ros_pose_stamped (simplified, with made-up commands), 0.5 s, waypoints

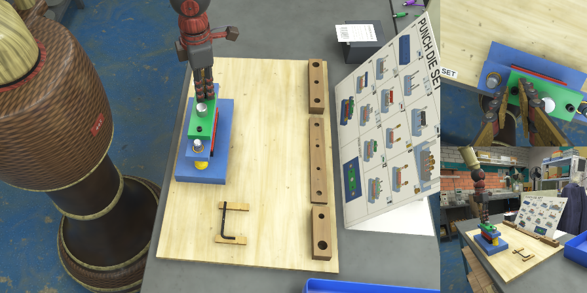R 453 134 1027, 1 0 -100, 52 -85 1, 17. Base. Camera 713 -472 1774, -19 51 -84, 96 28 -5
pose: {position: {x: 0.4532, y: 0.1340, z: 1.0275}, orientation: {x: 0.963, y: 0.270, z: 0.003, w: 0.002}}
gripper: {position: 0.0170}
base: {forward: 0.0000, left: 0.0000, turn_left: 0.000}

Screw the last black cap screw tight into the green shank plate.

pose: {position: {x: 0.4535, y: 0.1332, z: 1.0351}, orientation: {x: 0.884, y: 0.468, z: 0.002, w: 0.002}}
gripper: {position: 0.0202}
base: {forward: -0.0001, left: 0.0000, turn_left: 0.000}
